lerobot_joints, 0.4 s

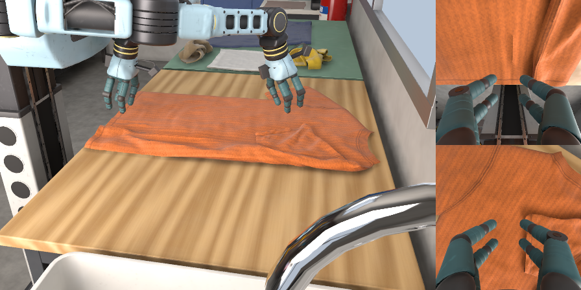R joints 85 -7 -97 46 -97 65 -65, 601 81 908, 26 16 -95, 51 -86 0, 36, tips 19 -26 131, 19 26 131, -19 26 131, -19 -26 131. L joints 93 13 -107 135 -88 70 28, 165 7 904, -22 1 -98, -2 -100 -1, 36, tips 18 26 131, 19 -26 131, -19 -26 131, -19 26 131. Torso joints 704. Base. Camera 617 -977 1335, -17 87 -47, 98 19 -1
{"right_j1.pos": 84.7, "right_j2.pos": -7.2, "right_j3.pos": -97.5, "right_j4.pos": 45.7, "right_j5.pos": -96.5, "right_j6.pos": 65.0, "right_j7.pos": -65.5, "right_grip.pos": 32, "right_thumb_x.pos": 18.8, "right_thumb_y.pos": -26.1, "right_thumb_z.pos": 131.1, "right_index_x.pos": 18.6, "right_index_y.pos": 26.2, "right_index_z.pos": 131.3, "right_middle_x.pos": -18.6, "right_middle_y.pos": 26.1, "right_middle_z.pos": 131.2, "right_ring_x.pos": -18.6, "right_ring_y.pos": -26.2, "right_ring_z.pos": 131.4, "left_j1.pos": 92.6, "left_j2.pos": 13.3, "left_j3.pos": -107.2, "left_j4.pos": 134.5, "left_j5.pos": -88.4, "left_j6.pos": 70.4, "left_j7.pos": 27.8, "left_grip.pos": 32, "left_thumb_x.pos": 18.2, "left_thumb_y.pos": 25.6, "left_thumb_z.pos": 130.7, "left_index_x.pos": 18.6, "left_index_y.pos": -26.2, "left_index_z.pos": 131.0, "left_middle_x.pos": -18.6, "left_middle_y.pos": -26.2, "left_middle_z.pos": 130.8, "left_ring_x.pos": -18.6, "left_ring_y.pos": 26.2, "left_ring_z.pos": 130.9, "t1.pos": 703.5, "forward.pos": 0.0, "left.pos": 0.0, "turn_left.pos": 0.0}

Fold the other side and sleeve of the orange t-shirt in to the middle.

{"right_j1.pos": 84.7, "right_j2.pos": -6.5, "right_j3.pos": -97.4, "right_j4.pos": 46.4, "right_j5.pos": -96.5, "right_j6.pos": 64.8, "right_j7.pos": -65.4, "right_grip.pos": 32, "right_thumb_x.pos": 18.8, "right_thumb_y.pos": -26.2, "right_thumb_z.pos": 131.1, "right_index_x.pos": 18.6, "right_index_y.pos": 26.3, "right_index_z.pos": 131.3, "right_middle_x.pos": -18.6, "right_middle_y.pos": 26.2, "right_middle_z.pos": 131.1, "right_ring_x.pos": -18.6, "right_ring_y.pos": -26.5, "right_ring_z.pos": 131.5, "left_j1.pos": 92.5, "left_j2.pos": 12.7, "left_j3.pos": -107.0, "left_j4.pos": 133.8, "left_j5.pos": -88.1, "left_j6.pos": 70.6, "left_j7.pos": 27.8, "left_grip.pos": 32, "left_thumb_x.pos": 18.2, "left_thumb_y.pos": 25.6, "left_thumb_z.pos": 130.6, "left_index_x.pos": 18.6, "left_index_y.pos": -26.3, "left_index_z.pos": 131.0, "left_middle_x.pos": -18.6, "left_middle_y.pos": -26.3, "left_middle_z.pos": 130.7, "left_ring_x.pos": -18.6, "left_ring_y.pos": 26.4, "left_ring_z.pos": 130.8, "t1.pos": 703.5, "forward.pos": 1.8, "left.pos": 61.0, "turn_left.pos": -3.0}
